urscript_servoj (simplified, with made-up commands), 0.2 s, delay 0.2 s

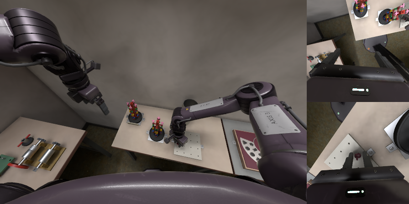R joints 81 26 -130 98 -58 -7 -147, 341 -171 31, -16 -13 -98, 77 61 -21, 29. L joints 152 49 -136 125 -74 33 124, 394 241 404, 0 0 -100, -50 -87 0, 110. Torso joints 853. Base. Camera 132 0 758, 62 -1 -78, -2 -100 0
right: servoj([1.4224, 0.4565, -2.2650, 1.7121, -1.0092, -0.1223, -2.5649])
right: rq_move(187)
left: servoj([2.6615, 0.8547, -2.3823, 2.1743, -1.2982, 0.5796, 2.1648])
left: rq_move(0)
set_torso([0.853])
set_base([0.000, 0.000, 0.0000])

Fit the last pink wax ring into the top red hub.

right: servoj([1.4232, 0.4560, -2.2644, 1.7131, -1.0108, -0.1211, -2.5635])
right: rq_move(208)
set_base([0.000, 0.000, 0.0001])
